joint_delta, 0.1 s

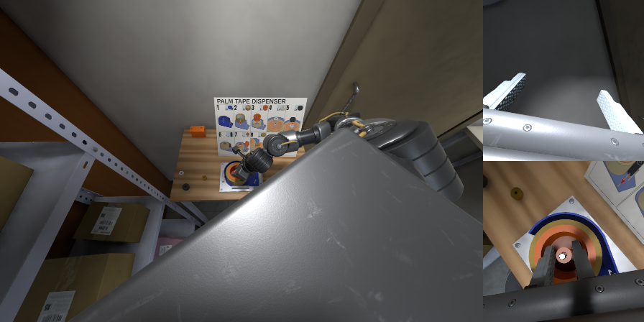R joints 27 51 -69 122 -34 -54 -96, 396 -218 62, 44 23 -87, 47 -88 0, 27. L joints 148 -10 -73 51 -39 8 93, 426 -267 1018, 45 -89 -2, -72 -35 -60, 110. Torso joints 920. Base. Head -36 60. Camera 104 -39 749, 41 -29 -87, -59 -81 0

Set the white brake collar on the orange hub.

R518502501519456493546500 L500500500501500500500500 B500500500
